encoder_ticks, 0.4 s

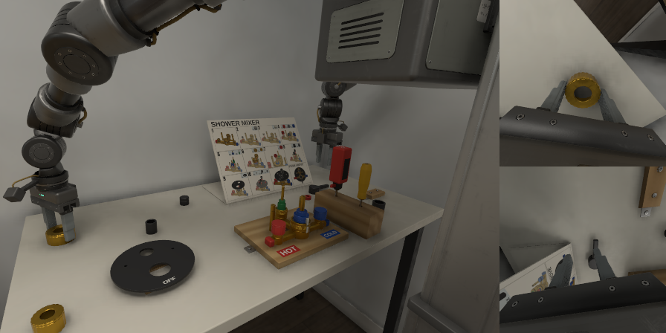R joints 85 26 -124 84 -53 0 44, 540 -260 112, 0 0 -100, -97 -26 0, 40. L joints 62 46 -114 35 -47 21 39, 487 624 22, 0 0 -100, 79 61 0, 59. Torso joints 917. Base. Camera -243 487 386, 85 -45 -29, -45 -89 4
3020,2346,633,3003,1440,2043,2548,40,2758,2572,755,2441,1518,2290,2489,59,917,0,0,2048

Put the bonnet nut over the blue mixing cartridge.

3020,2347,633,3005,1440,2041,2549,40,2788,2623,784,2552,1492,2223,2504,54,917,0,0,2048
